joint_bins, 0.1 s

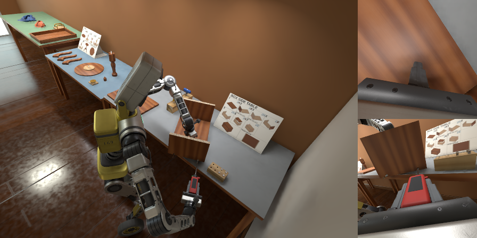R joints 21 68 -75 82 -159 -61 26, 369 -264 755, 49 87 1, 87 -49 1, 42. L joints 98 16 -126 96 -107 57 97, 482 74 773, 31 6 -95, 17 -99 -1, 0. Torso joints 347. Base. Camera 17 -752 1780, 28 69 -66, 95 -30 9

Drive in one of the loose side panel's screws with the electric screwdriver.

128 127 128 128 128 129 128 74 128 128 128 128 128 128 128 0 128 128 128 128
